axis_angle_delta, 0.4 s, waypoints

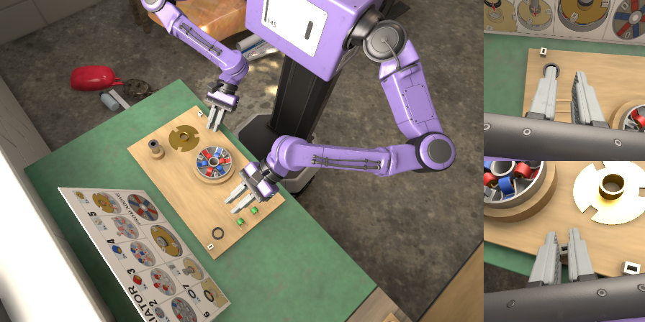R 396 -53 815, 69 20 -70, 28 -96 0, 14. L 575 203 911, 74 -20 -64, -25 -97 0, 22. Base. Camera 791 377 1714, -36 -27 -89, -67 74 5

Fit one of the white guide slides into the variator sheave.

right position: 0.1 0.0 0.8; rotation: 0.82 0.57 -0.01 0.2; gripper: 1.2
left position: 0.0 0.0 0.0
base: 0.0 0.0 0.0
